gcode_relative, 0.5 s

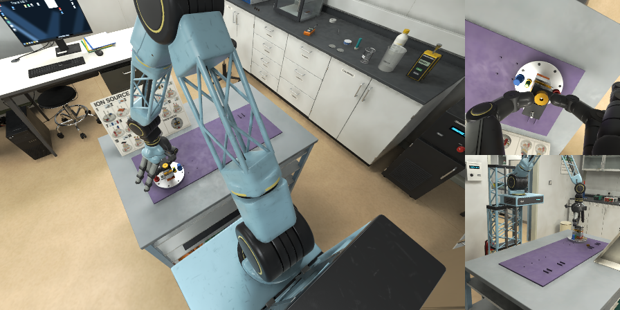R 611 91 125, -1 -1 -100, -30 95 0, 27, tips 0 -26 158, 30 125 157, 0 24 160, -30 122 159. Base. Camera 0 160 914, 49 -36 -80, -59 -81 0

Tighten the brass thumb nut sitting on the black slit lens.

G91 G1 X-1.2 Y-0.2 Z0.7 A0.4 B0.0 C44.4 S24.5
M100 (middle) 0.0 -0.6 -0.9
M100 (ring) 0.0 0.2 -0.1
